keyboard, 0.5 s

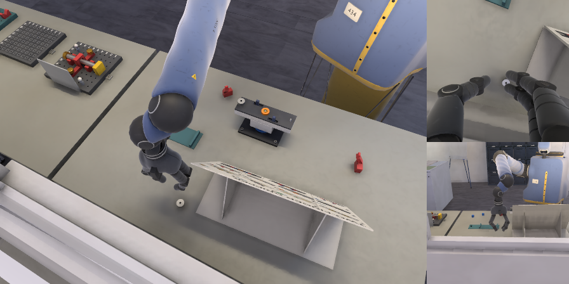R -179 800 363, 1 100 1, 97 -1 -22, 29, tips 0 -26 177, 15 25 178, -15 25 178. Base. Camera 1746, -5 85 52, 100 6 0

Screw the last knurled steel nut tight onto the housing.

> d15 f39 s36 q6 x1
